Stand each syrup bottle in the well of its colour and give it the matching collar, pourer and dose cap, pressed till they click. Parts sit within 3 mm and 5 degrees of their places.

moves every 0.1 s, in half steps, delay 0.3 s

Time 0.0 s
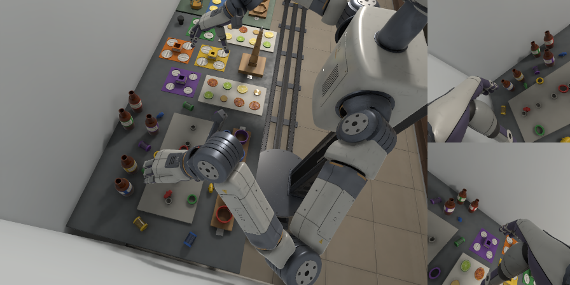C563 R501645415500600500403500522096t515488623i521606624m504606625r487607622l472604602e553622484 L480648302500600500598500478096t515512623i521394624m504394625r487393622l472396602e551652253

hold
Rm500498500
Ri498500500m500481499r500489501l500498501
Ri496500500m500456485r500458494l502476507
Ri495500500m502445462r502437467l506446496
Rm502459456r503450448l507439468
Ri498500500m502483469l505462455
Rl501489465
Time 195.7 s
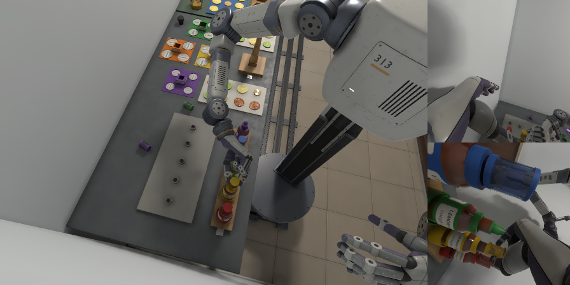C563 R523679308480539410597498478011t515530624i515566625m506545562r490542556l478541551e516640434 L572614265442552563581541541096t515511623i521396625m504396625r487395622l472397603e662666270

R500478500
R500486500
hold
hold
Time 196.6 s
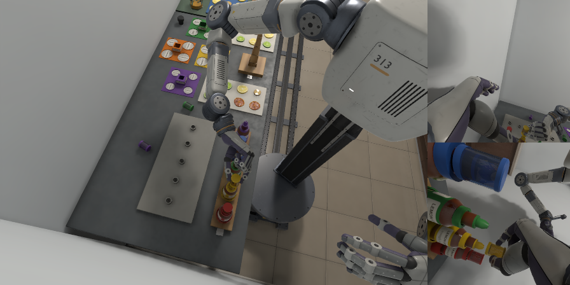C563 R523673308480539410597498478011t516530624i515566625m506545562r490542556l478541551e512636435 L572614265442552563581541541096t515511623i521396625m504396625r487395622l472397603e662666270

R500520500
R501526502
R500528500
R500524500
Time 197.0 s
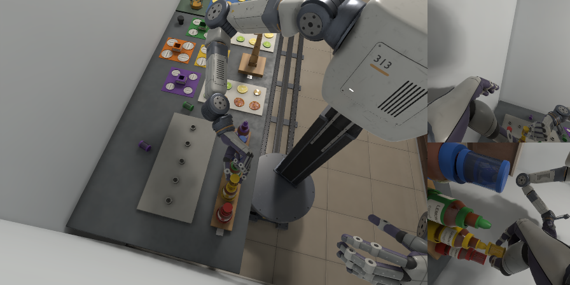C563 R522675309480541411597499478011t516530624i515566625m506545562r490542556l478541551e511635435 L572614265442552563581541541096t515511623i521396625m504396625r487395622l472397603e662666270

R500514500
hold
R500500500
hold
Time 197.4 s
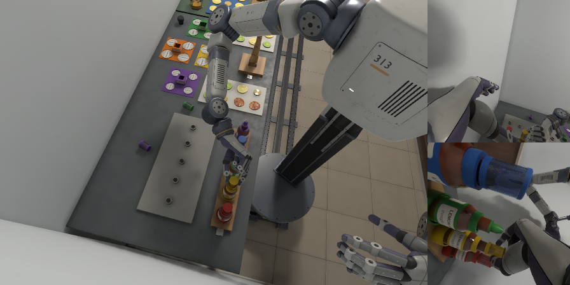C563 R522680309480541411597499478011t516530624i515566625m506545562r490542556l478541551e514638434 L572614265442552563581541541096t515511623i521396625m504396625r487395622l472397603e662666270

hold
R500508500
R500516500502500499500t501510497i502489497
R500518500t500504499i500496499
R500514500t500499500i500501500
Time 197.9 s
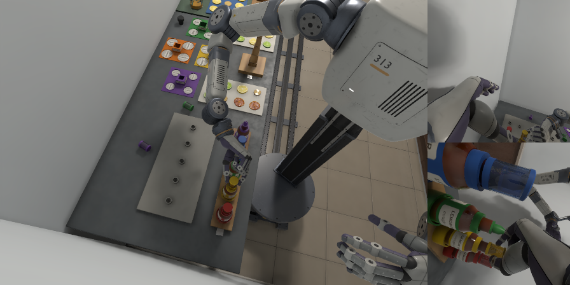C563 R522680309480541411597499478011t516530624i515566625m506545562r490542556l478541551e514639434 L572614265442552563581541541096t515511623i521396625m504396625r487395622l472397603e662666270

Rt500497500i500503500
R502498499t500495500i500505500
R500478497509500498500t500493500i500506500m500499505r500500503l500499504e469468495
R499458498516500497500t500495500i500503500m500498507r500499504l500499503
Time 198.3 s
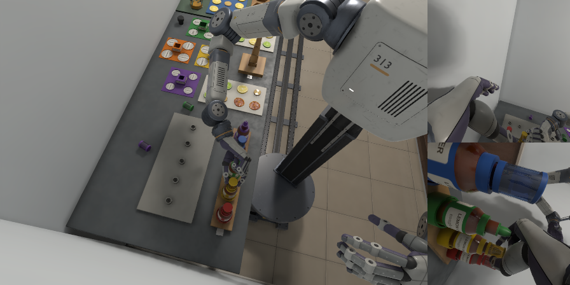C563 R522683309480542411597498478013t515528624i515567625m506545562r490542556l478541551e515641433 L572614265442552563581541541096t515511623i521396625m504396625r487395622l472397603e662666270

R493452501520500496500m500499508r500498507l501498506
R489462502522500495500m500500506r500499504l500500503
R477476504523498493500m500500505r500500504l500500503
R467488507525500495500r500500502l500500502
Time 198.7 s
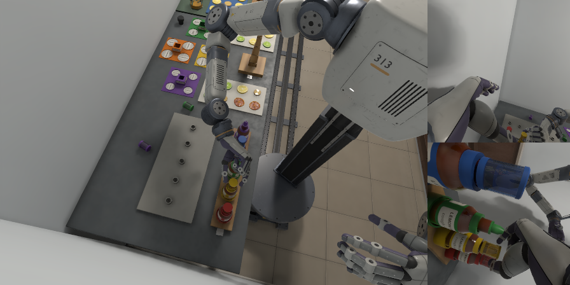C563 R522680309481547414597499478022t515522624i515573625m506544567r490542558l478541553e510635432 L572614265442552563581541541096t515511623i521396625m504396625r487395622l472397603e662666270

R470502508519500494500r500500502
R478514505513500497500r500500502
R491522502l501500501
R497524500r500499501
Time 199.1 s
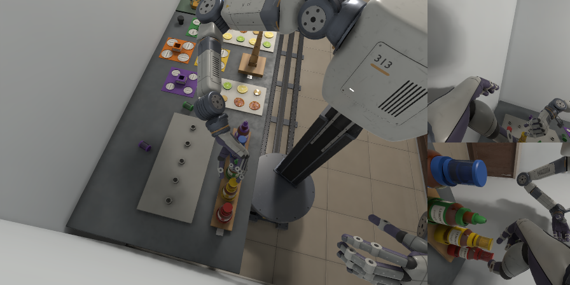C563 R518675310483561422597499478022t515521624i515573625m506543574r490541564l478540558e503627430 L572614265442552563581541541096t515511623i521396625m504396625r487395622l472397603e662666270

R500526500
R500530500l500499501
hold
R500528503i502499501
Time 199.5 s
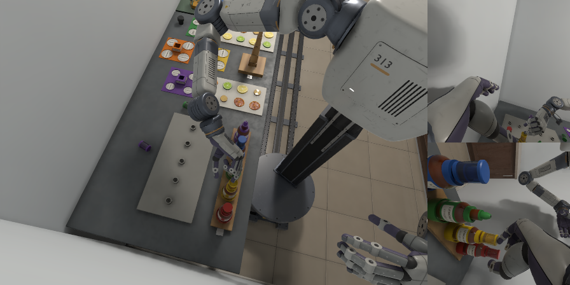C563 R516677310484565425597498478022t515521624i514573625m507543574r490541566l479540559e503628429 L572614265442552563581541541096t515511623i521396625m504396625r487395622l472397603e662666270

hold
R498528501
hold
R497514503
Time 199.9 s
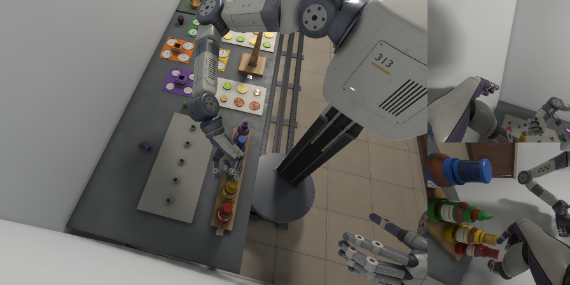C563 R516677310484563424597497477022t515521624i514573625m507543574r490540566l479539560e503629429 L573614265442552563581542541096t515511623i521396625m504396625r487395622l472397603e663666270

R495492504i503499501
R485474507507504505500t500499500i503501501
R472464513504510505500
R456466525504524505500i499502500
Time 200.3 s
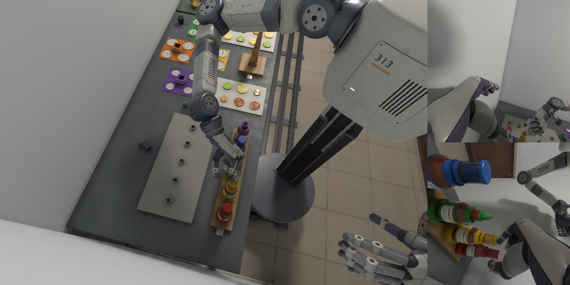C563 R516677311485564425597497477022t515521624i514572625m507543574r490540566l479539560e503629429 L573614265442552563581542541096t515511623i521396625m504396625r487395622l472397603e663666270

R438474538505540506500
R430486539505550506500
R436496533504548505500i499500499
R447502527504542505500
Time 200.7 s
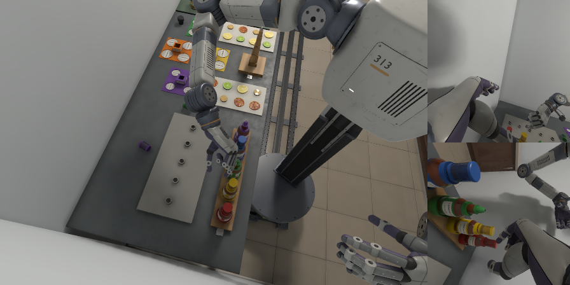C563 R508671314474566430594500466023t515520624i516574626m506543574r490540566l479539560e502621432 L572614265442552563581541541096t515511623i521396625m504396625r487395622l472397603e662666270

R453504525505538503500
R454508523505538503500
R454512523504538505500e513512512
R453516522504540505500
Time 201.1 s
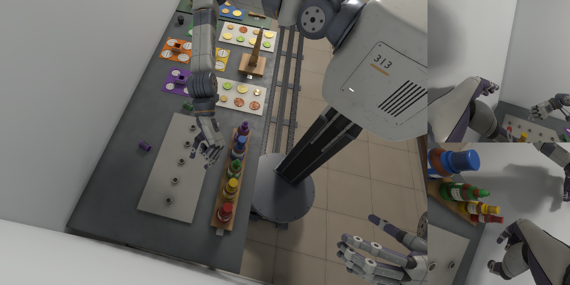C563 R495670321452567444579505438023t515520624i515574625m506543574r490540566l479539560e501607438 L572614265442552563581541541096t515511623i521396625m504396625r487395622l472397603e662666270

R444522527504548505500e531566515
R429528531505558506500e546600511
R421538536507566508500
R418544536508570506500
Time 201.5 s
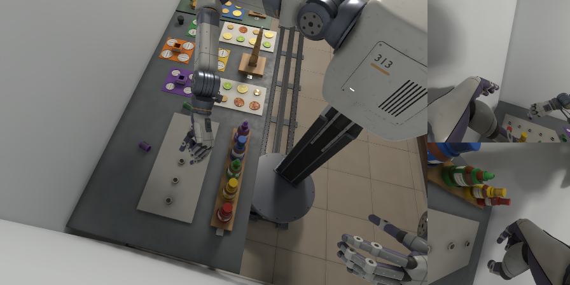C563 R485673326437567461559509420024t515520624i515574625m506543574r490540566l479539560e503608440 L572614265442552563581541541096t515511623i521396625m504396625r487395622l472397603e663666270

R422550535508568506500
R424554531509568508500
R427560528509568508500
R429566524509568508500
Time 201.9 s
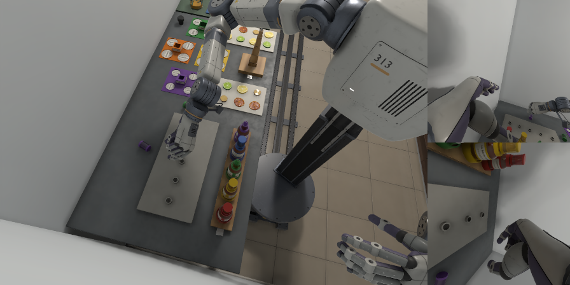C563 R468680335424565496517514403024t515520624i515574625m506543574r490540566l479539560e513630440 L572614265442552563581541541096t515511623i521396625m504396625r487395622l472397603e662666270

R431572525508564506500
R431574525507556508500
R443570523505540506500
R460558518503520503500
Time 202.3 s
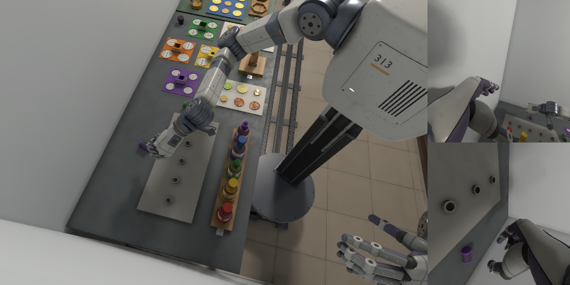C563 R453693343429561535470520407024t515520624i515574625m506543574r490540566l479539560e523653427 L572614265442552563581541541096t515511623i521396625m504396625r487395622l472397603e662666270

R481538511501506502500
hold
R500504500500500500500
hold
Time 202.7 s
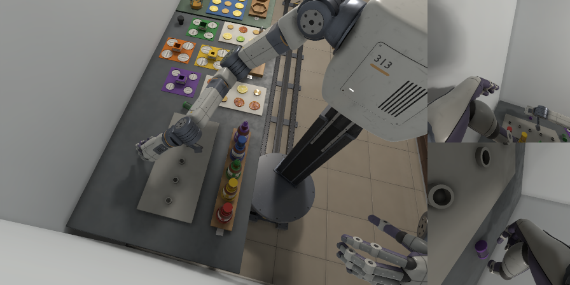C563 R443705349438557553448521417024t515520624i515574625m506543574r490540566l479539560e526662413 L572614264442552563581541541096t515511623i521396625m504396625r487395622l472397603e663666270

hold
hold
R499502498
R495516504
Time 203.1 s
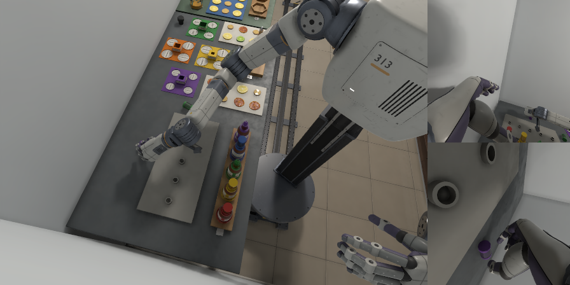C563 R443707349438557554448521417024t515520624i515574625m506543574r490540566l479539560e527662413 L572614265442552563581541541096t515511623i521396625m504396625r487395622l472397603e663666270

R495530510t500505500i500496500
R495534512
R497528508t500505500i500496500
R498516504t500504500i500496500
R500506503t500504500i500496500
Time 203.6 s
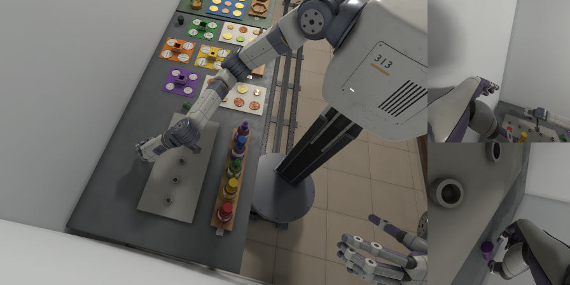C563 R442710350438557554448521417022t515521624i515573625m506543574r490540566l479539560e527663412 L572614265442552563581541541096t515511623i521396625m504396625r487395622l472397603e663666270

Rt500504500i500496500
R500500500t500504500i500496500
Rt500503499i500497499
Rt500508498i501492498m500500498r500501498l500501498
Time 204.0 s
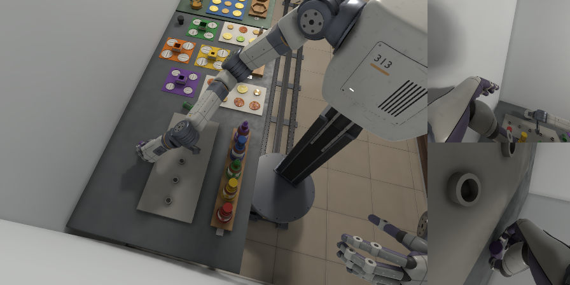C563 R442713351438557554448521417014t515527624i515568625m506543574r490540566l479539560e528663412 L572614265442552563581541541096t515511623i521396625m504396625r487395622l472397603e662666270

Rt501513496i502487496m500500497r500500497l501500497
R503488500t501514496m500500497l501501497
R506466500i502487496m500500497r500500497l501501497
R517450504499500496500m500500497r500500497
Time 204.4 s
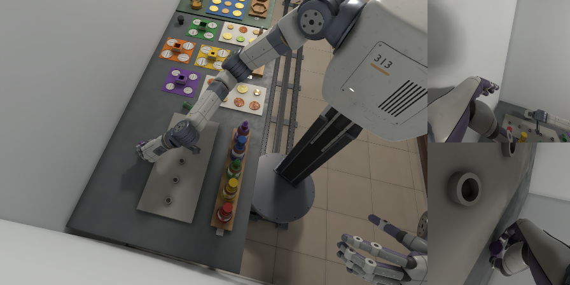C563 R442713351438557554448521417011t515529624i515567625m507543573r490540565l479539559e528663412 L572614265442552563581541541096t515511623i521396625m504396625r487395622l472397603e662666270

R535450507497500490500m500500497l500500498
R557448509489498478500m500500497r500500497l500500498
R579440512482496463500
R592432516475494453500m500500497r500501497l500501498
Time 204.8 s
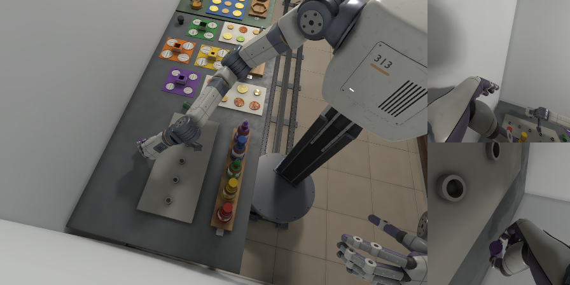C563 R444706351439559553448521417011t515529624i515566625m507543569r491540561l479540555e527662415 L572614265442552563581541541096t515511623i521396625m504396625r487395622l472397603e663666270

R599432518473494447500
R605436518472492443500
R605440518473492441500m500501498r499501499l500501498
R605444518473492441500
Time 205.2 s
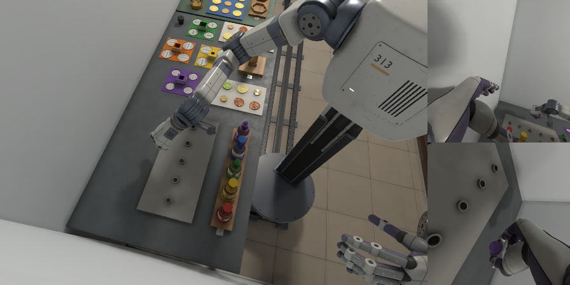C563 R461695354455579542457522412011t515529624i515566625m507543566r491541558l479541553e527656426 L572614265442552563581541541096t515511623i521396625m504396625r487395622l472397603e663666270

R605448518472494443500
R608452518472494443500t502514496m500501499r500501499
R608456518473494441500
R608460518473492441500
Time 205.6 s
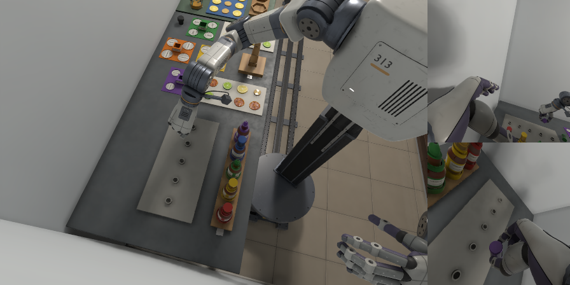C563 R484684357489597524471520406011t515529624i515566625m507544563r490542557l478542551e530649438 L572614265442552563581541541096t515511623i521396625m504396625r487395622l472397603e663666270

R608466518471492441500
R608472518473494444500
R608478518476494447500e582520509
R595484516482496460500
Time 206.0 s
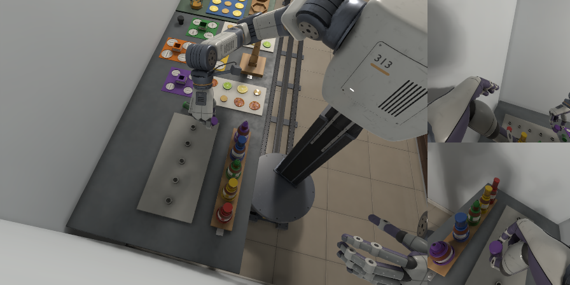C563 R507675360527596506482511402012t516529624i515566625m507545563r490542556l478542551e540649444 L572614265442552563581541541096t515511623i521396625m504396625r487395622l472397603e663666270

R577490510488498476500
R551500507495498488500
R530512504
R511516501500500497500
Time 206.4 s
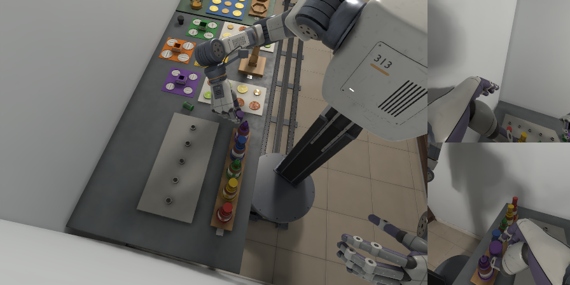C563 R529670363555583494488501401012t516529624i515566625m507545563r490542556l478542551e555652447 L572614265442552563581541541096t515511623i521396625m504396625r487395622l472397603e662666270

R503512500
hold
hold
hold
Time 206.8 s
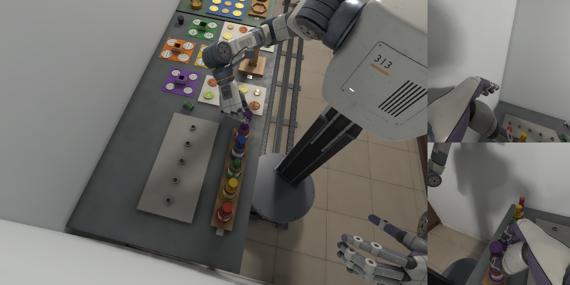C563 R535672364558581493488500401012t516529624i515566625m507545563r490542556l478542551e563652448 L572614265442552563581541541096t515511623i521396625m504396625r487395622l472397603e662666270

R500506500496500501500
R500514503492500499500
R500522503
R501526502
R500528500
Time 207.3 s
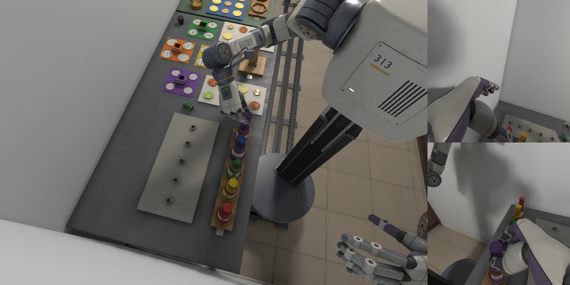C563 R534673364558581491488498401012t516529624i515566625m507545563r490542556l478542551e563652448 L572614265442552563581541541096t515511623i521396625m504396625r487395622l472397603e662666270

R500524500
R500514500
hold
hold
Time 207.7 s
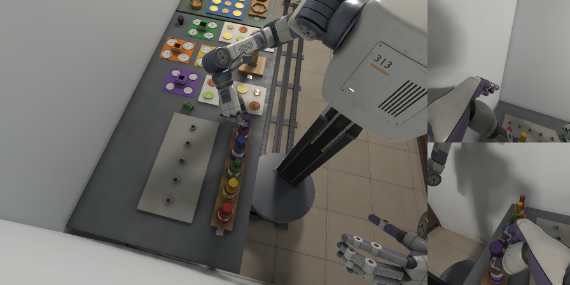C563 R535678364559580490488496401012t516529624i515566625m507545563r490542556l478542551e566653447 L572614265442552563581541541096t515511623i521396625m504396625r487395622l472397603e662666270

hold
R499508498
R499516498t500510498i501490498r500501500
R500518500t500503499i500497499r500501500
R500514500t500499500i500501500r500499500
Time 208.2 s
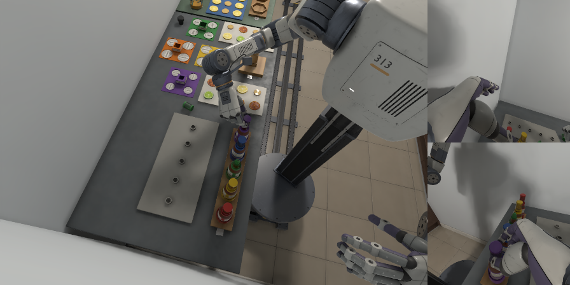C563 R535680364559580490488496401012t516529624i515566625m507545563r490542556l478542551e567653447 L572614265442552563581541541096t515511623i521396625m504396625r487395622l472397603e662666270

R500508500t500497500i500503500r500499500
R500498500t500496500i500504500
R500474500
R500454503t500496500i500501500m500499503r500499502l500499501
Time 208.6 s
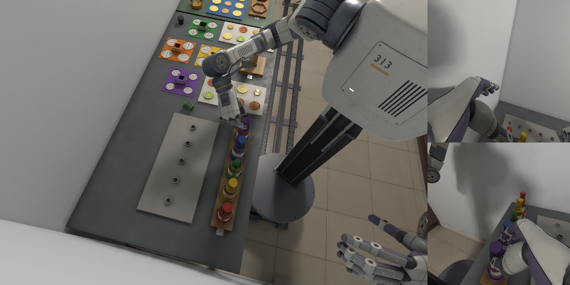C563 R535683364559580490488496401013t516528624i515567625m507545563r490543556l478542551e567654446 L572614265442552563581541541096t515511623i521396625m504396625r487395622l472397603e662666270

R502456514t500497500i500501500m500499506r500497503l500498505
R502474527r500499506l500499504
R502494530m500500506l501498504
R501510526t500499500m500500505r500500503l501499504
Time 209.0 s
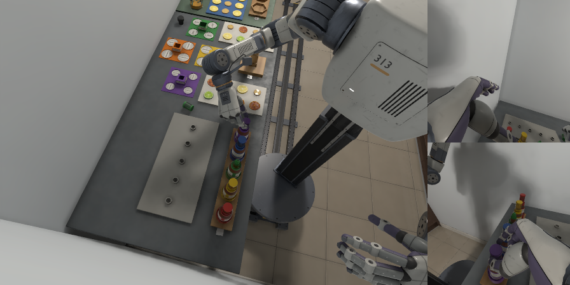C563 R534678364558581490488496401019t515524624i515571625m507545563r490542557l478542551e566653447 L572614265442552563581541541096t515511623i521396625m504396625r487395622l472397603e662666270

R502520514m500499505r500500502l501499504
R500522506i500501500m500500502r500500502
R500526503m500500502r500500502
R500530503r500500502
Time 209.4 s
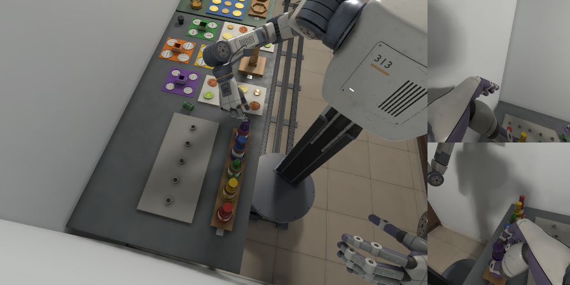C563 R535676369558580490488496401021t515522624i515572625m507544571r490540562l479539556e569650449 L572614265442552563581541541096t515511623i521396625m504396625r487395622l472397603e662666270

Ri498501501
Ri497502502
hold
Ri496502502
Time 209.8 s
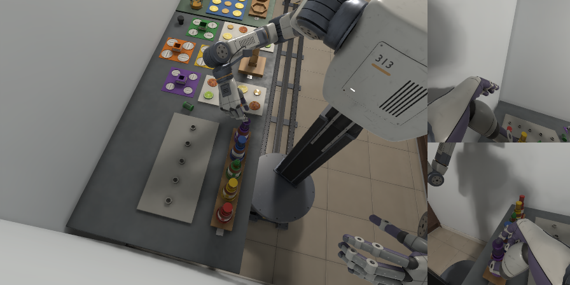C563 R535677370558580488488494401021t515522624i518571624m507544574r490540565l479539559e570651449 L573614264442552563581542541096t515511623i521396625m504396625r487395622l472397603e663666270

R503526503
R501514504i495503502
R500492506508500501500
R489480509508500503500t500498500i494505501e491494505
R475478514509502508500e485494505
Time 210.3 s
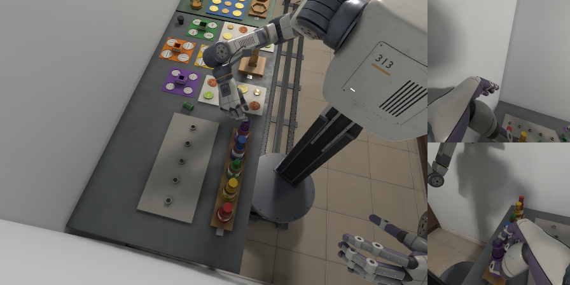C563 R534677370558580487488492401021t515522624i518571625m507544574r490540565l479539559e570651449 L573614265442552563581542541096t515511623i521396625m504396625r487395622l472397603e663666270

R456488525511506519500i500500499e488492508
R436504539516514537500i501498498e502486511
R420522551520518551500e519488510
R413536556522522560500i501500499
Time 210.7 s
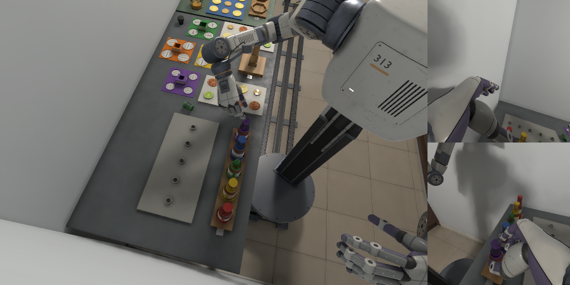C563 R532674372556582490487496401025t515520624i513576627m507544574r490540565l479539559e569650450 L572614265442552563581541541096t515511623i521396625m504396625r487395622l472397603e662666270

R412546554524522561500
R414554553525522563500
R417560550525522563500
R418568549525524566500
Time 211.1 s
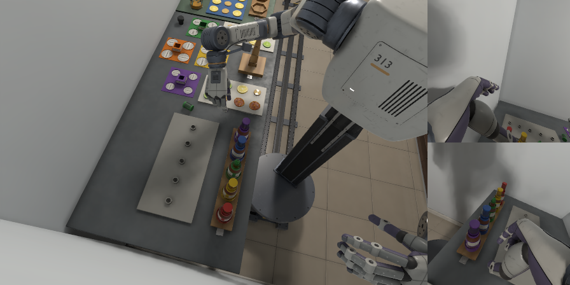C563 R516678381527596496476502403024t515520624i515574625m507544574r490540565l479539559e571648451 L572614265442552563581541541096t515511623i521396625m504396625r487395622l472397603e663666270

R423572545524522561500
R427578541523520557500e545522464
R441572532518514543500e518504490
R461562523511506525500e500498503
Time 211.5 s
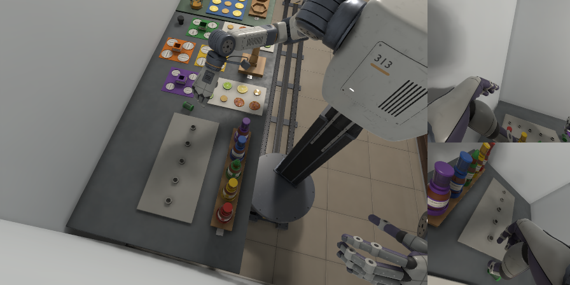C563 R497690392484598511460504409024t515520624i515574625m507544574r490540565l479539559e583651447 L572614265442552563581541541096t515511623i521396625m504396625r487395622l472397603e663666270

R478544514503502510500e494502500
R491522505e499504498
Re500502500
hold
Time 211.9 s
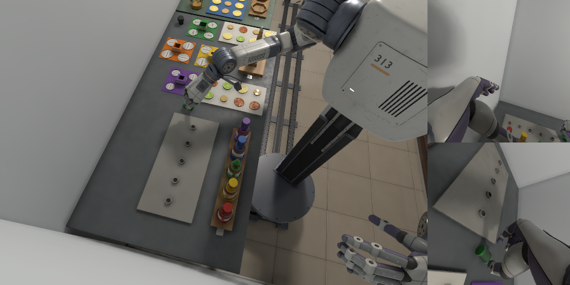C563 R483703399458587525450501413024t515520624i515574625m507544574r490540565l479539559e587654443 L572614265442552563581541541096t515511623i521396625m504396625r487395622l472397603e662666270

hold
R497518500498502501500
R494536502498504501500t500505500i500496500
R494540502
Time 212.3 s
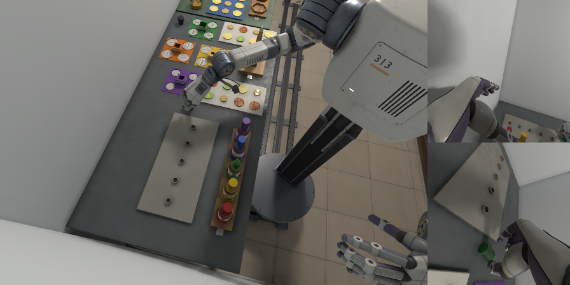C563 R482706400457587525450500414024t515520624i515574625m507544574r490540565l479539559e587654443 L572614265442552563581541541096t515511623i521396625m504396625r487395622l472397603e662666270

R495530504i500496500
R497516503t500504500i500496500
Rt500504500i500496500
Ri500496500
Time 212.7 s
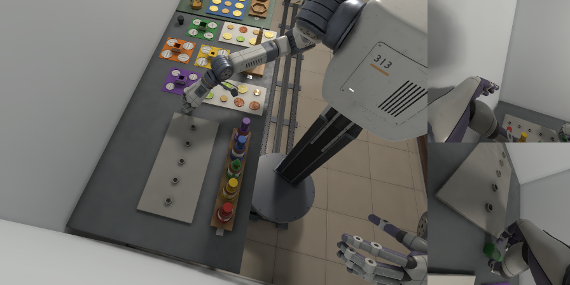C563 R481711400457587525448499414019t515523624i515571625m507544574r490540565l479539559e587656441 L572614265442552563581541541096t515511623i521396625m504396625r487395622l472397603e662666270

Rt500504500i500496500
Rt500502500i501498500
Rt500507498i501493498m500500498r500500499l500501499
Rt501513496i502488496m500500497r500500497l500500497
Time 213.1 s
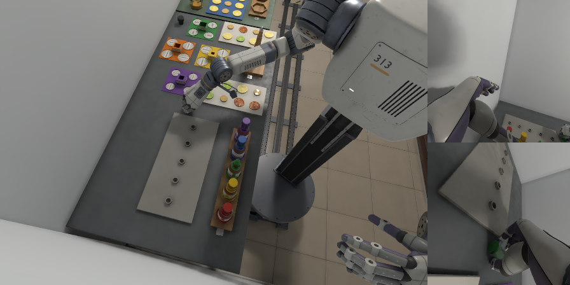C563 R481713401457587525448500414014t515527624i515568625m507544574r490540565l479539559e586656441 L572614265442552563581541541096t515511623i521396625m504396625r487395622l472397603e662666270

R502488499t501514496i502487496m500500497
R503462495500500497500m500500497r500500497l501500497
R510440481498498491500m500500497r500500497
R520430462494496484500m500500497l501501498
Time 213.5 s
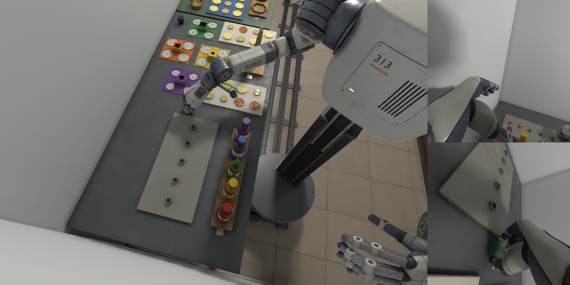C563 R481713401457587526448500414011t515529624i516566625m507544572r490540564l479539557e586656441 L572614265442552563581541541096t515511623i521396625m504396625r487395622l472397603e662666270

R530424446488492468500m500500497r500500497l500500498
R534416432482488452500e415486530
R537410423479486439500m500500497r500501497l500500498e387488525
R541416415478486434500e376492512
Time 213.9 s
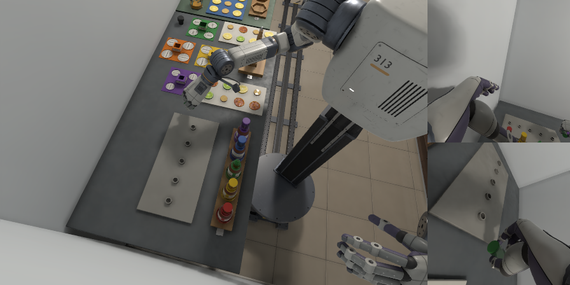C563 R484701395464590522450501414011t515529624i516566625m507544569r491540560l479540555e585654443 L572614265442552563581541541096t515511623i521396625m504396625r487395622l472397603e662666270

R544424410478486434500m500500497r499501498l500501499
R546432406475484434500
R549440403475484434500
R549448400477486436500m500501499r500502499l500501499
